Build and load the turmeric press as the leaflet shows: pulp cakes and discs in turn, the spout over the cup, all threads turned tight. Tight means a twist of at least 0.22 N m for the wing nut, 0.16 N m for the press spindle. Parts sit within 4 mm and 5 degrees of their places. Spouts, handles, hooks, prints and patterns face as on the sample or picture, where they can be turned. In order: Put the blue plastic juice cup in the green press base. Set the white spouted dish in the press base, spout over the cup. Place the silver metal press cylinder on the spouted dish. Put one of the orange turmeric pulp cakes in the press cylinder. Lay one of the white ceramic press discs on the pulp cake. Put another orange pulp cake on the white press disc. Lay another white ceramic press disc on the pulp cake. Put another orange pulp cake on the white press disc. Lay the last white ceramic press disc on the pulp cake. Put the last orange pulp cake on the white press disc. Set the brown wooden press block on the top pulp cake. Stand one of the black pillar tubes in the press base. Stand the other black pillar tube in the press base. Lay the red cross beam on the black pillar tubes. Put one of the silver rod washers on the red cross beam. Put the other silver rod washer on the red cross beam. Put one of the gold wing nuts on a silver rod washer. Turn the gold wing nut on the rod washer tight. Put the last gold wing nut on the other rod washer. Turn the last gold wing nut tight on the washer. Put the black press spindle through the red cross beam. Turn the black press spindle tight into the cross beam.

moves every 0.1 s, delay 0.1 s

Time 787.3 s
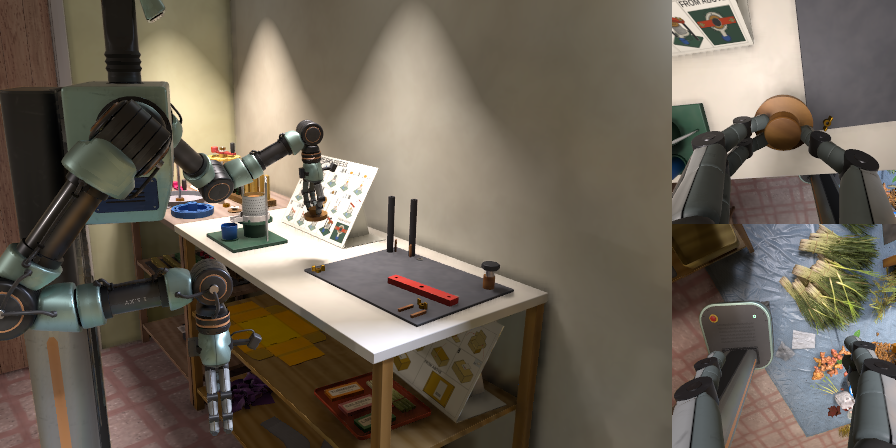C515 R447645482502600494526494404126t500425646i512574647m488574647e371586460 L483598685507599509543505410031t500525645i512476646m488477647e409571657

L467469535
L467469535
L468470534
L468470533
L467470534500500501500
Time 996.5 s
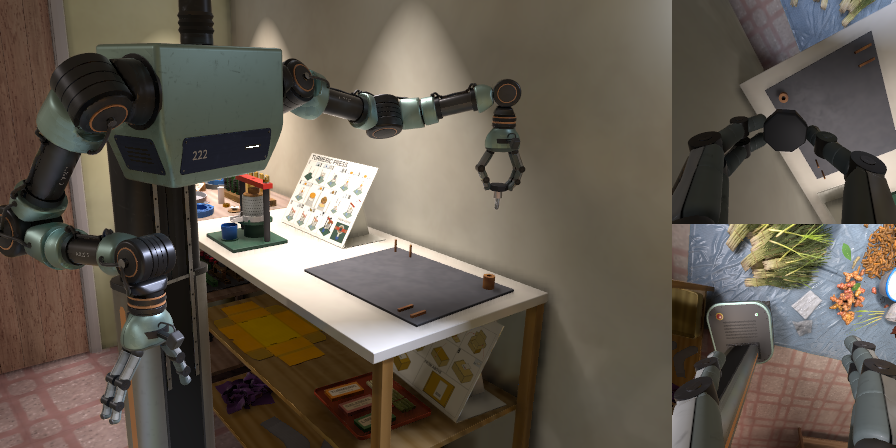C515 R424626462497600495442494418126t500425646i512574647m488574647e358568506 L609569619500600500400500490041t500531645i512473646m488474647e532527631

hold
hold
L499499499
B500500501
B499499507
B498499519
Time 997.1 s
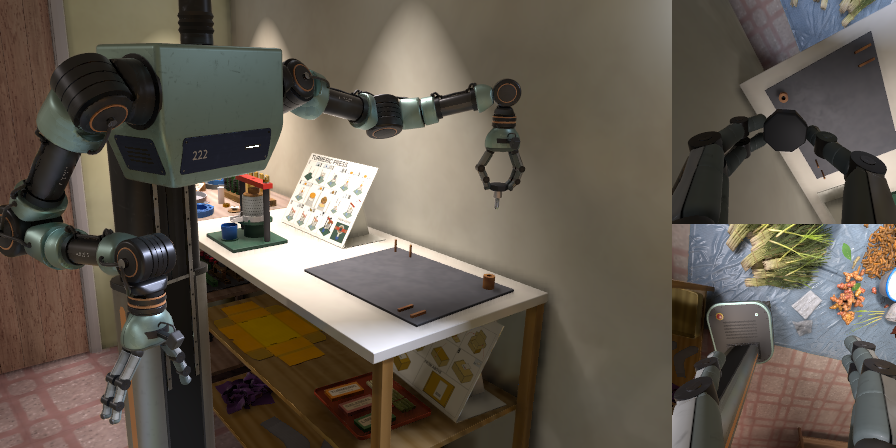C515 R424627462497600495443494418126t500425646i512574647m488574647e358568506 L609569620500600500400500490041t500531645i512473646m488474647e531527632

B496498533
B495496547
B494495557
B493495566
B492494572
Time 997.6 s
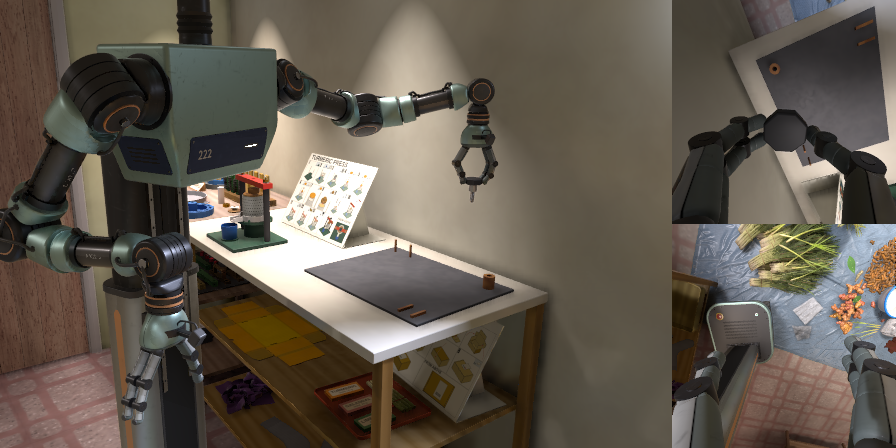C515 R432626462497600494454494411126t500425646i512574647m488574647e361568497 L594569644500600500403500477041t500531645i512473646m488474647e516527645

B492494573
B492494576
B492494571
B492494567
B494495559
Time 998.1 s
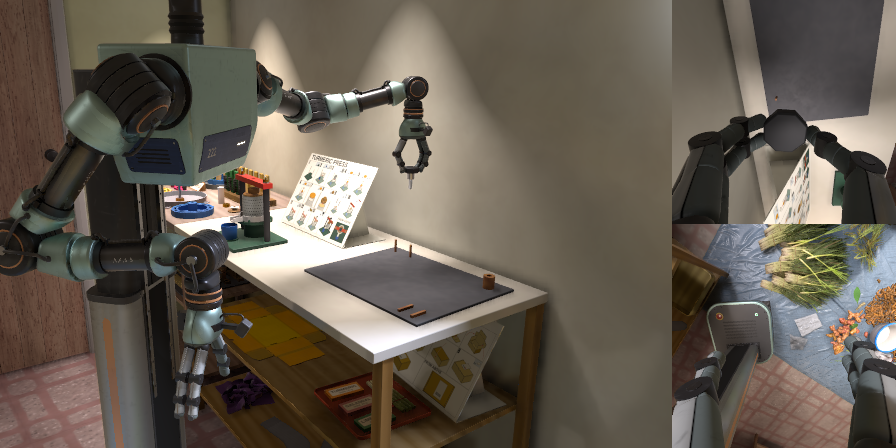C515 R449626467499600494482494402126t500425646i512574647m488574647e372568479 L551569688500600500414500449041t500531645i512473646m488474647e472527667

B495497548
B496497537
B498498522
B500499510
B501501509
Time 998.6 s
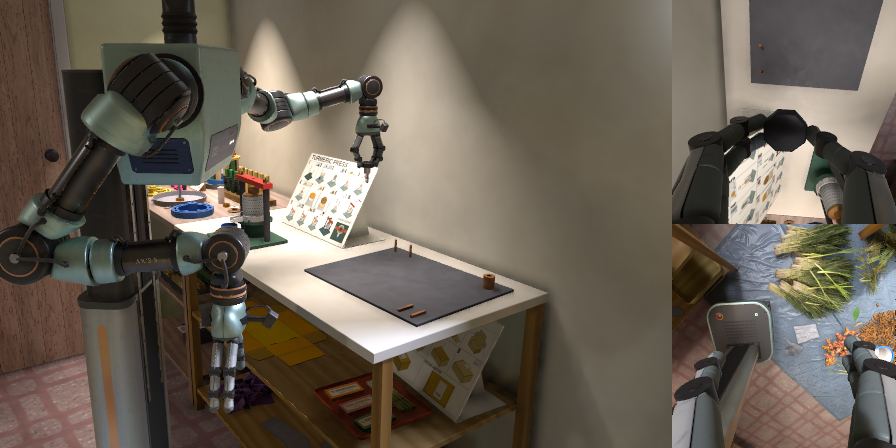C515 R457626471500600494496494400126t500425646i512574647m488574647e378568473 L526569704501600500422500438041t500531645i512473646m488474647e455527672

B502502520
B503504535
B504505548
B505506558
B506506566
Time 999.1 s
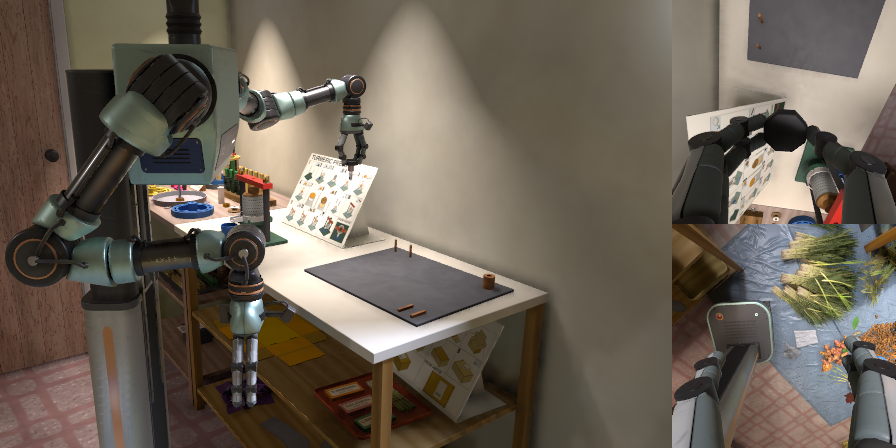C515 R466627478501600494508494400126t500425646i512574647m488574647e389568471 L508569718500600500430500429041t500531645i512473646m488474647e438527679

B507507572
B507507575
B506507573
B506507572
B506506564
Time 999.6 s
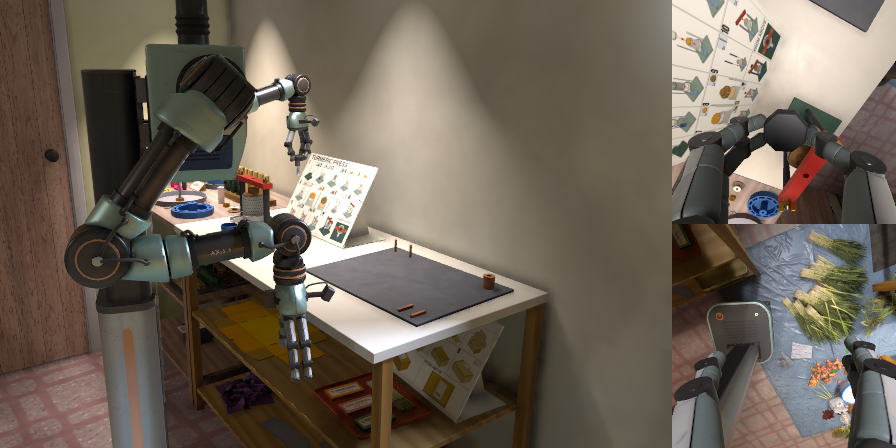C515 R484627498502600494534494406126t500425646i512574647m488574647e411568470 L460569740500600500451500413041t500531645i512473646m488474647e403527684

B505505558
B504504546
B503503533
B502502517
hold
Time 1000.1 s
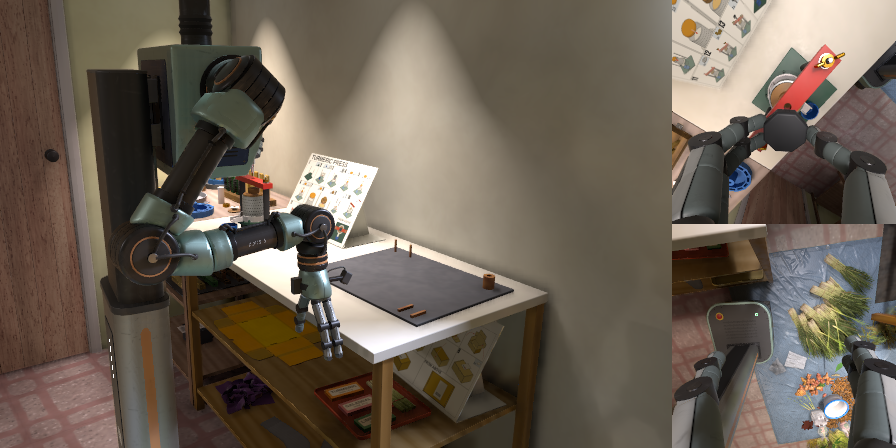C515 R492626513503600495550494413126t500425646i512574647m488574647e424568472 L427569748501600500467500406041t500531645i512473646m488474647e383527682

hold
hold
hold
hold
L502499498500501500500
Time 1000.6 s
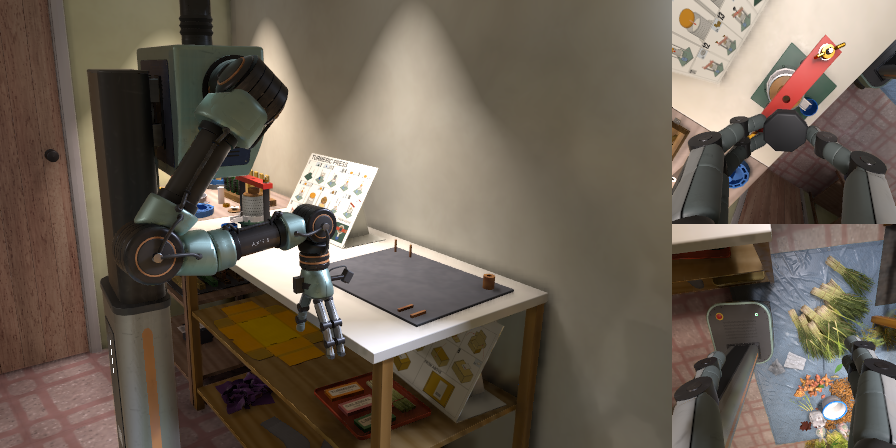C515 R492627514503600495550494414126t500425646i512574647m488574647e424568472 L426569748500600500467500406041t500531645i512473646m488474647e383527682

L505500496500503500500
L508502494500505500500
L510503493500506500500
L508503494500505500500
L504502496500504500500
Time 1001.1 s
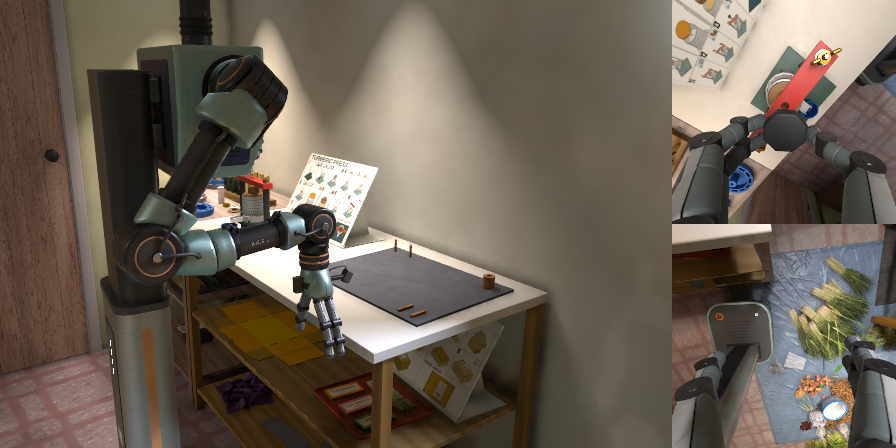C515 R492627514503600495550494414126t500425646i512574647m488574647e424568473 L430570746500600500460500408041t500531645i512473646m488474647e385529682

L501501497
L500500498
hold
hold
hold
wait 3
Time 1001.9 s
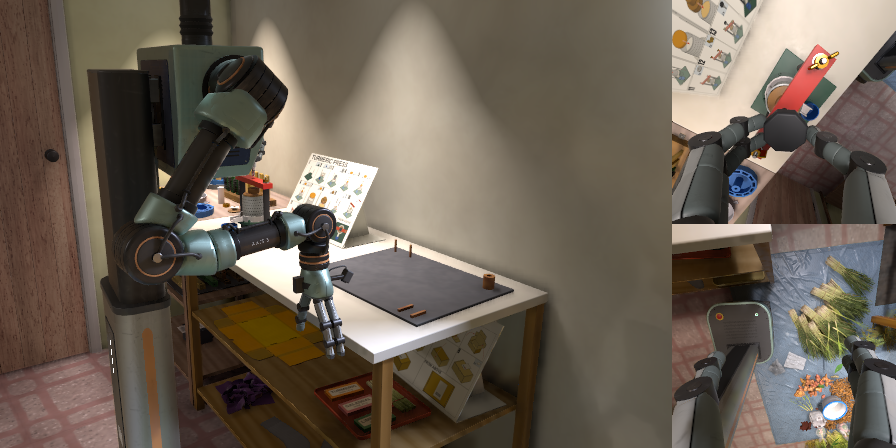C515 R492626514503600495550494414126t500425646i512574647m488574647e424568473 L431572746500600500458500409041t500531645i512473646m488474647e385530682

hold
L499501498
L499503499
L499503499
L499503499
L500502499
hold
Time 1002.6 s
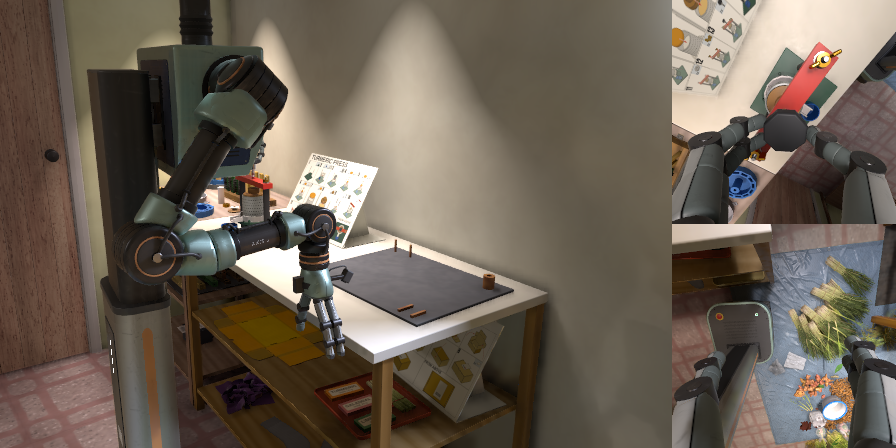C515 R492626514503600495550494414126t500425646i512574647m488574647e424568473 L430574746500600500458500409041t500531645i512473646m488474647e385531682

L499498499
hold
hold
L499499497
hold
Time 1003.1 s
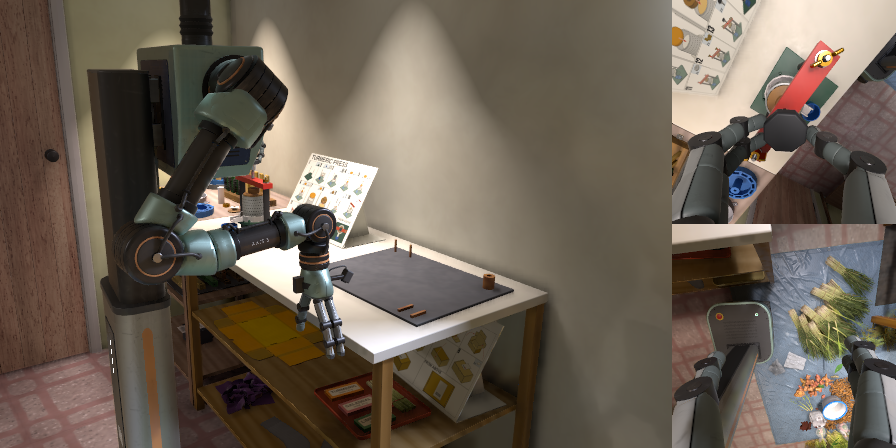C515 R492626514503600495550494414126t500425646i512574647m488574647e424568473 L430574746500600500458500409041t500531645i512473646m488474647e385530682

L500499497
L501499498
L502498499
L501498500
L500499500
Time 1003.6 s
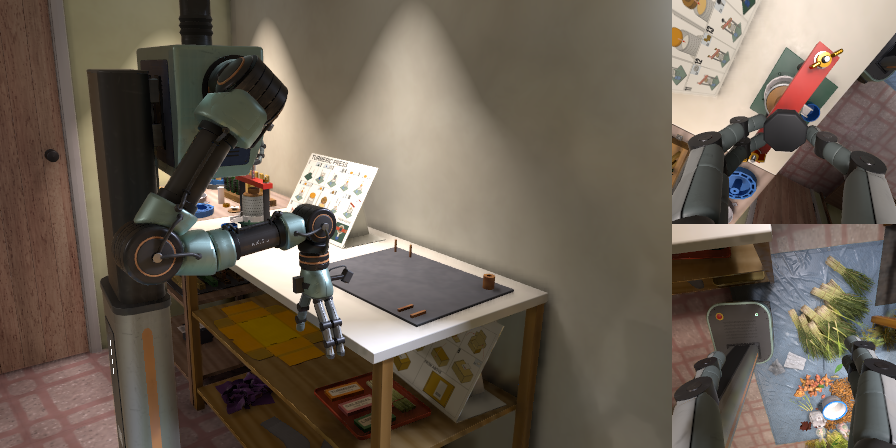C515 R492626514503600495550494414126t500425646i512574647m488574647e424568473 L431574746500600500458500409041t500531645i512473646m488474647e386531682

L499500499
L498500498
hold
L499499498
hold
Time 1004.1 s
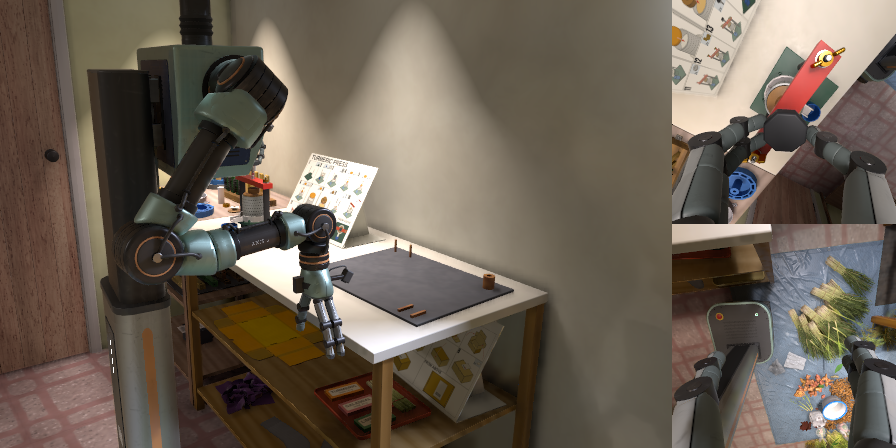C515 R492626514503600495550494414126t500425646i512574647m488574647e424568473 L430575746500600500458500409041t500531645i512473646m488474647e385531682

hold
L500501499
L500504499
L500506498
L499507498
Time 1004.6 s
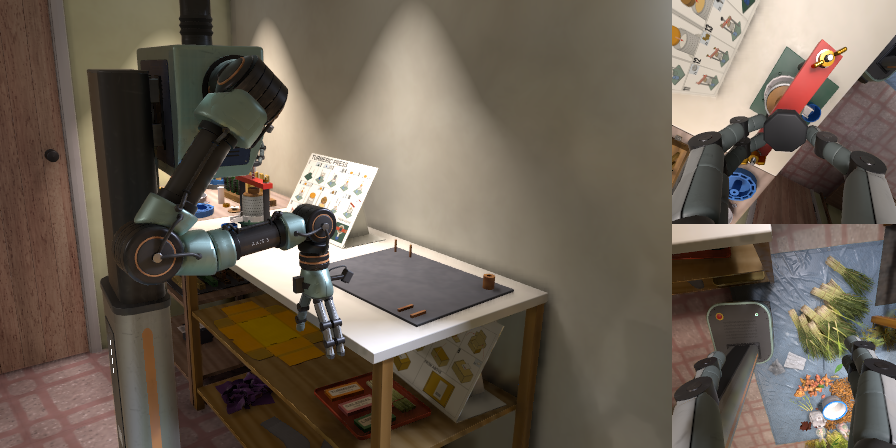C515 R492626514503600495550494414126t500425646i512574647m488574647e424568473 L430577746500600500458500409041t500531645i512473646m488474647e385532681

L499506498
L500504498
L500501499
hold
L500499498
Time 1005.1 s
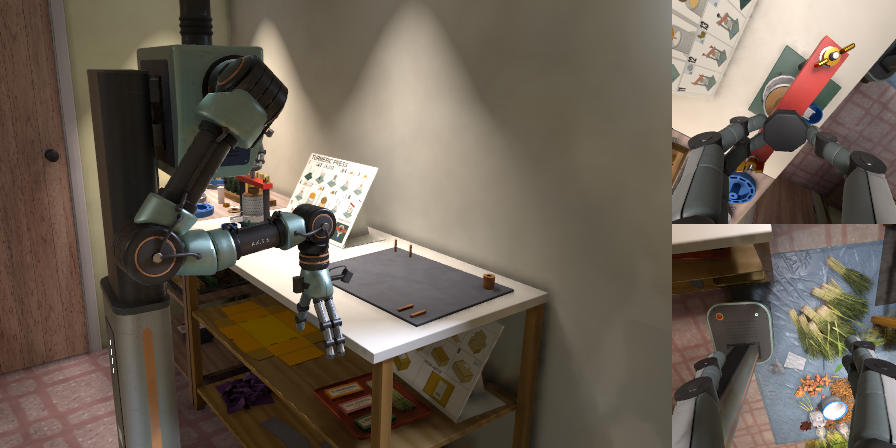C515 R492626514503600495550494414126t500425646i512574647m488574647e424568473 L430579746500600500458500409041t500532645i512473646m488474647e385532681

hold
L500499498500504501500
L500499498500522501500t500482495i500515495m500515495
L500499498500541500500
L499499498500551500500t500481495
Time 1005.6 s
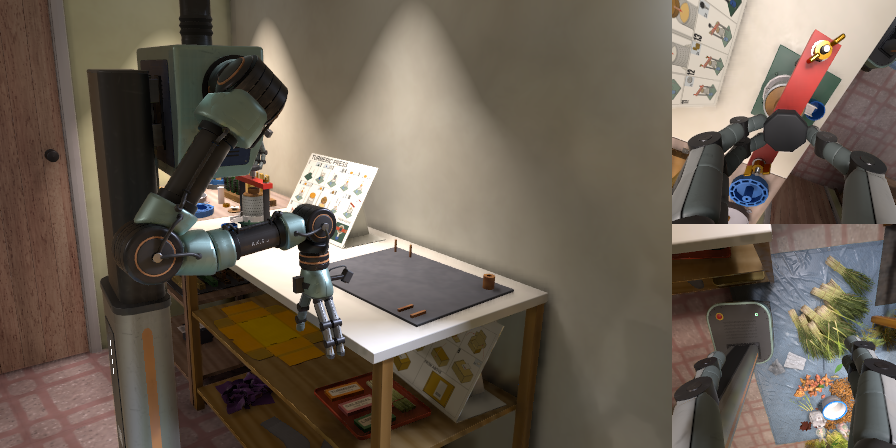C515 R492626514503600495550494414126t500425646i512574647m488574647e424568473 L430580746500600500440500420041t500531645i512474646m488474646e386533681

L499499498500553500500i500515496m500515496
L499499498500553500500
L499499498500553500500
L499499498500553500500
L498499499500553500500
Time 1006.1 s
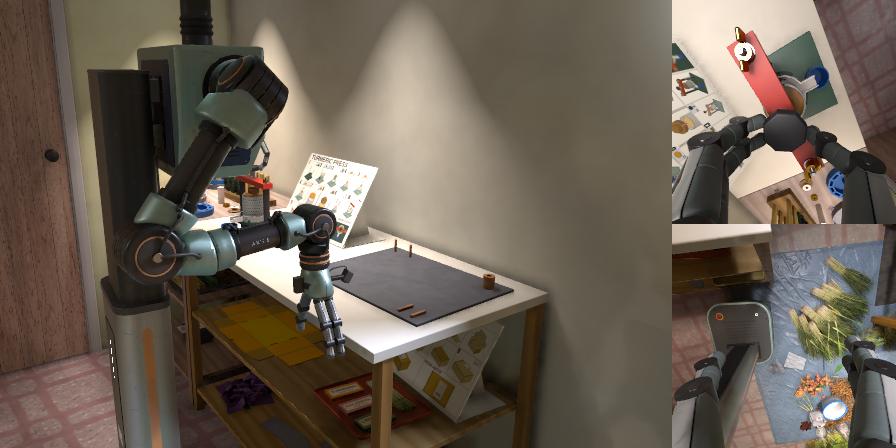C515 R492627514503600495550494414126t500425646i512574647m488574647e424568473 L431580746500600500400500505041t500531645i512473646m488474646e385533681

L498499499500553501500
L498499499500553501500
L498499499500553500500
L498499499500553500500
L498499500500553500500
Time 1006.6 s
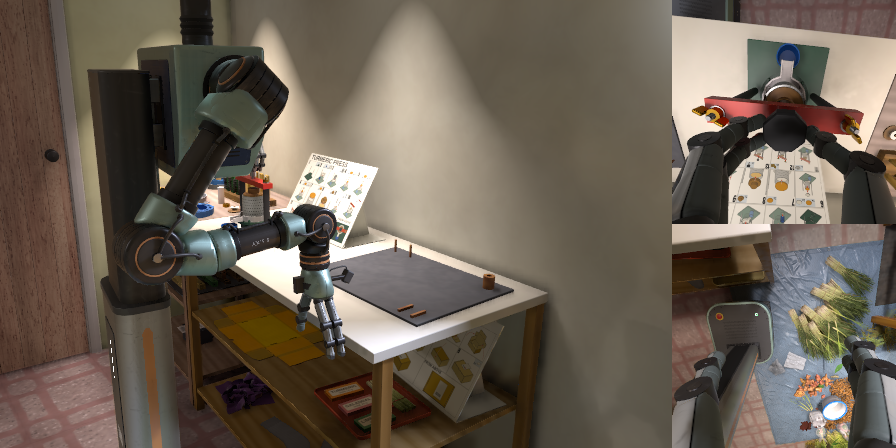C515 R492627514503600495550494414126t500425646i512574647m488574647e424568473 L431580745500600500456500590041t500531645i512473646m488474647e385533681

L498499500501553500500
L498499500501552500500
L498499500501550500500
L498499501500536500500
L498499501500521501500
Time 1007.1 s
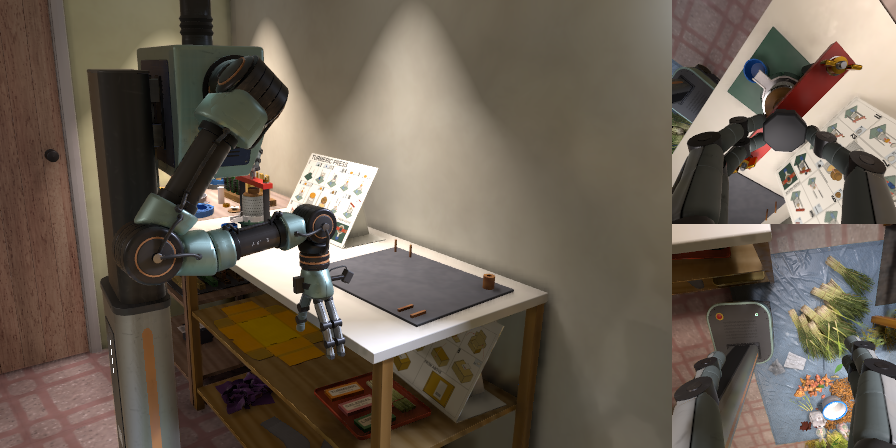C515 R492627514503600495550494414126t500425646i512574647m488574647e424568473 L431580745500600500537500593041t500531645i512473646m488474647e385533681

L498499501501509501500
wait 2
Lt500487497i500512497m500513497
Lt500495499i500504499m500504499
Lt500501500i500499500m500499500
Lt500502500i500498500m500498500
Lt500503500i500497500m500497500
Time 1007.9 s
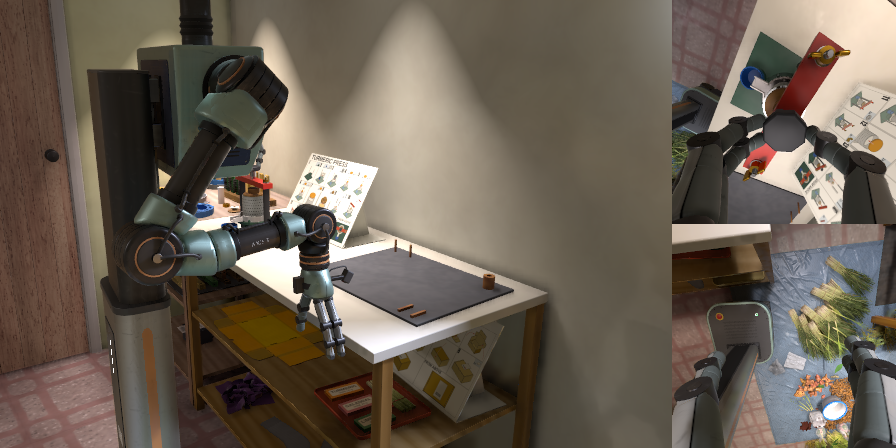C515 R492627513503600495550494414126t500425646i512574647m488574647e424568473 L431580745500600500549500587044t500532645i512471646m488472647e385533681

Lt500504500i500496500m500497500
Lt500506500i500493500m500492500
Lt500503500m500491499
Lm500494499
Lm500499500
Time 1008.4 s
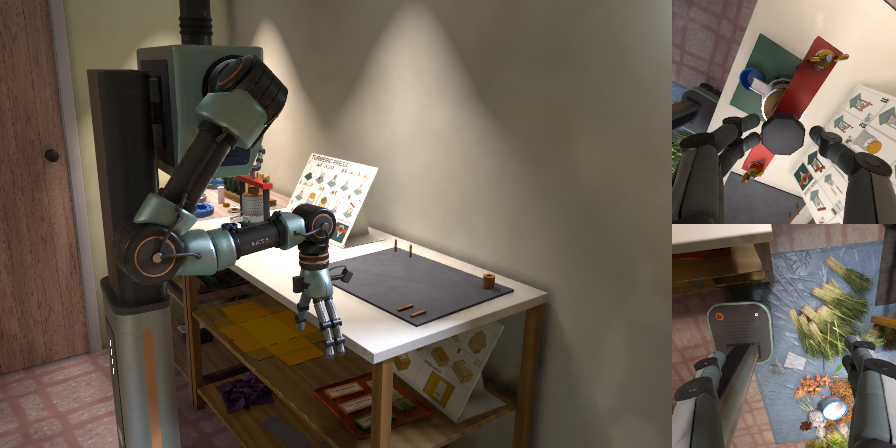C515 R492626514503600495550494414126t500425646i512574647m488574647e424568473 L430580746499600500548500587056t500538645i512465646m488464647e385533681

L500499498500496499500
L500499498500477499500
L500498498500456500500
L500498498500446500500
L500499498500444500500
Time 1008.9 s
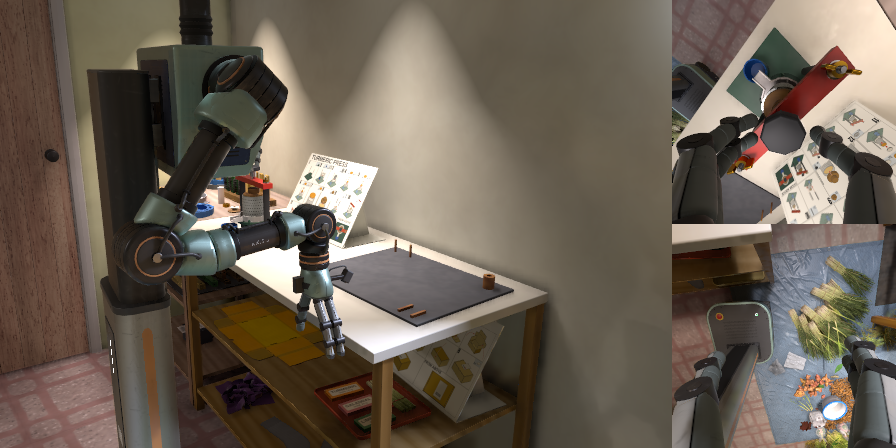C515 R492626514503600495550494414126t500425646i512574647m488574647e424568473 L430580746500600500507500600057t500537645i512464646m488463647e385533681

L500499498500445500500
L500498499500443500500
L500498499501444500500
L500499498501444500500
L499499498500443500500
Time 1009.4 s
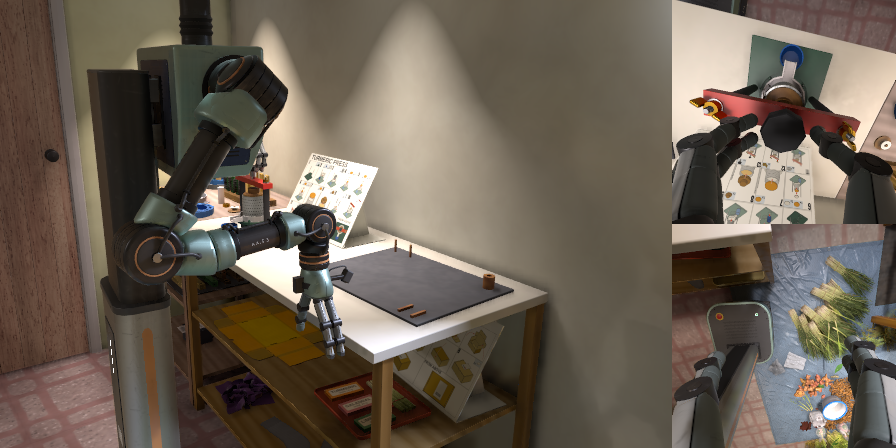C515 R492626514503600495550494414126t500425646i512574647m488574647e424568473 L430580746500600500418499558057t500537645i512464646m488463647e385533681

L499498498500443500500
L500498498500444500500
L500498498500444500500
L500499498500444500500
L500499498501444500500
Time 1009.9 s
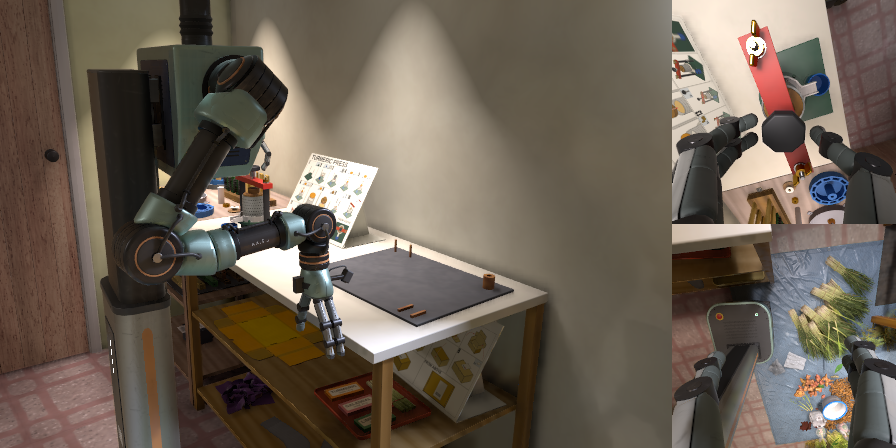C515 R492626514503600495550494414126t500425646i512574647m488574647e424568473 L430580745500600500409500458057t500537645i512464646m488463647e385533681

L500498499501444500500
L499498499500444500500
L500499498500444499500
L500499498501444500500
L500498498501443500500
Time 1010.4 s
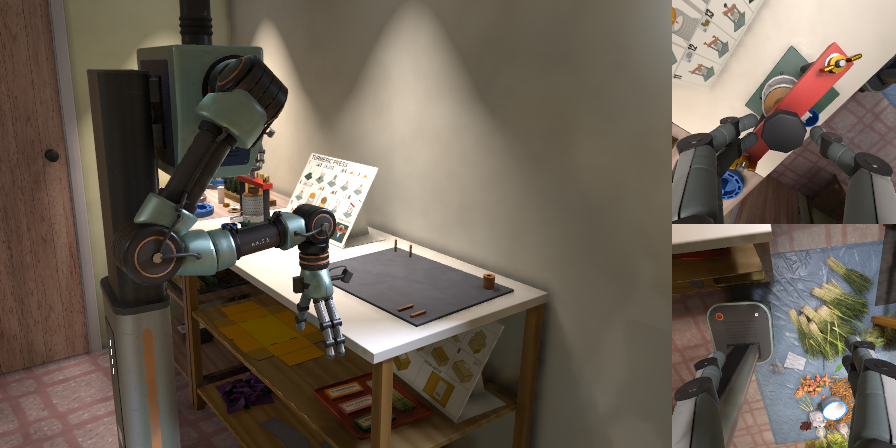C515 R492626514503600495550494414126t500425646i512574647m488574647e424568473 L430580745500600500489500401057t500537645i512464646m488463647e385533681

L500498498500444500500
L499498499500445500500
L500499499501444500500
L500499498501444500500
L500498498500444500500
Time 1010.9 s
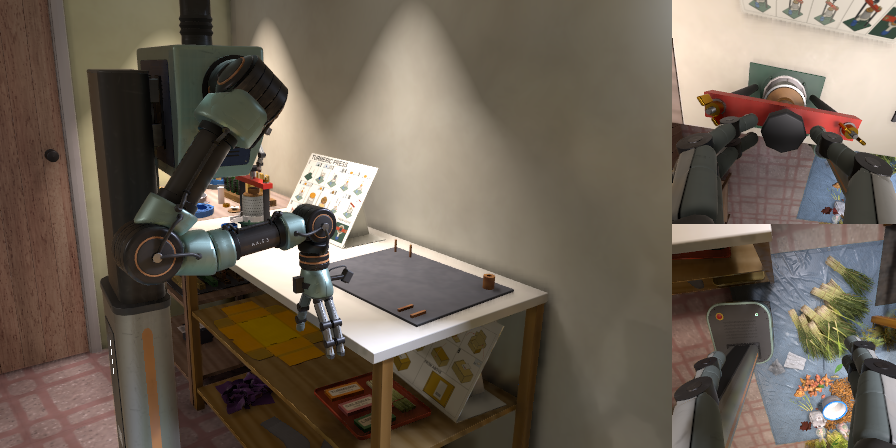C515 R492626514503600495550494414126t500425646i512574647m488574647e424568473 L430580745500600500574500433057t500537645i512464646m488463647e385533681

L500498498500444500500
L500498498500447500500
L500499498501460500500
L499498499501475500500
L499498499500489500500
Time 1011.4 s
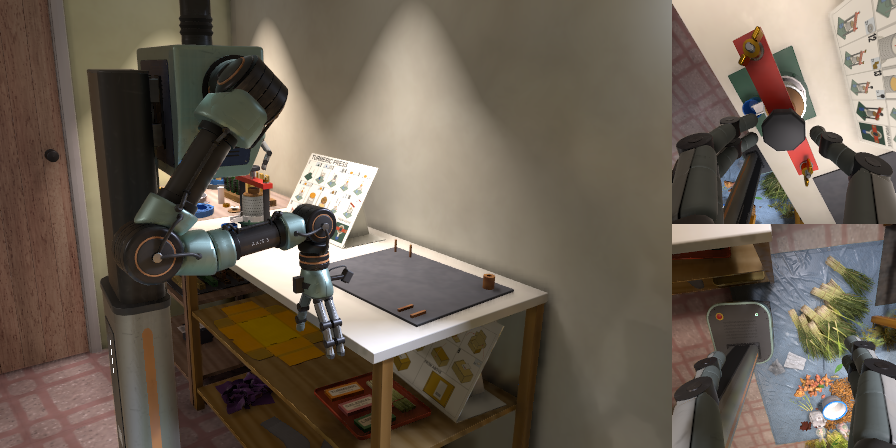C515 R492626514503600495550494414126t500425646i512574647m488574647e424568473 L431580745499600500597500523057t500537645i512464646m488463647e385533681

L500498499500496500500
L500499498
hold
hold
Lt500496500i500504500m500504500
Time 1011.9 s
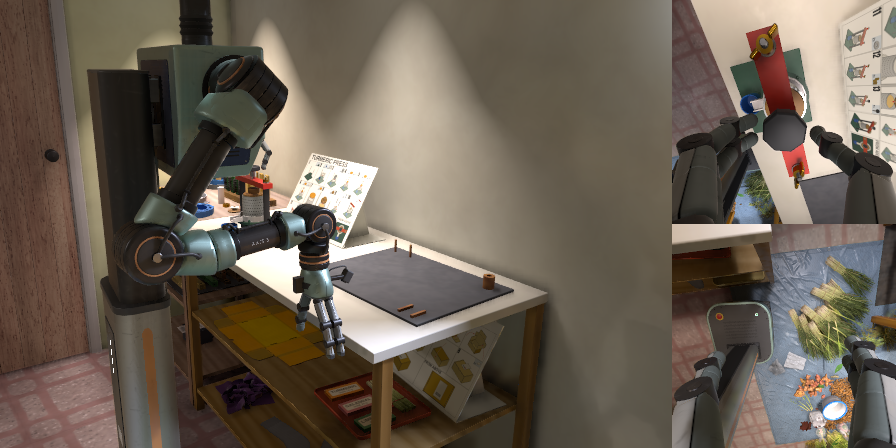C515 R492626514503600495550494414126t500425646i512574647m488574647e424568473 L430580745499600500596501530057t500537645i512464646m488463647e385533681

Lt500495500i500505500m500505500
Lt500495500m500505500
Lt500495500i500505500m500505500
Lt500495500i500505500m500505500
Lt500501500i500505500m500505500
Lt500501500i500505500m500505500
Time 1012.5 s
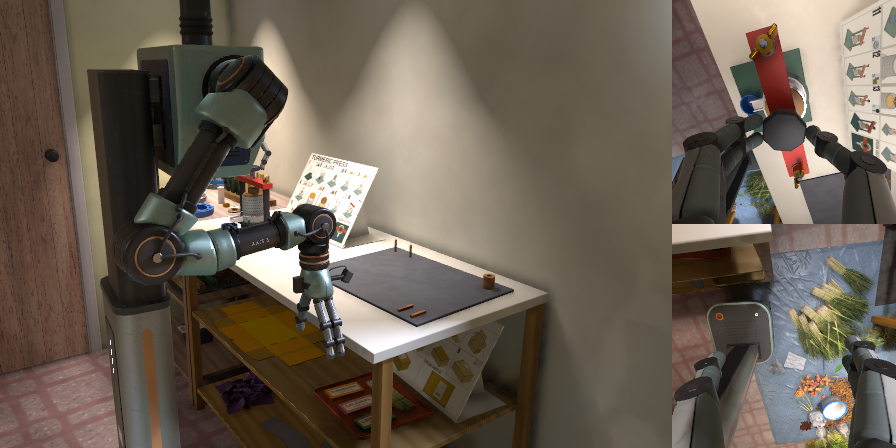C515 R492627514503600495550494414126t500425646i512574647m488574647e424568473 L431580745499600500596501529044t500532646i512470647m488471647e385533681

Lt500499500i500501500m500501500
Lt500491498i500504499m500504499
Lt500483496i500509498m500509498
L500499499500504500500t500479494i500513496m500513496
L500499499500522500500i500514496m500513496
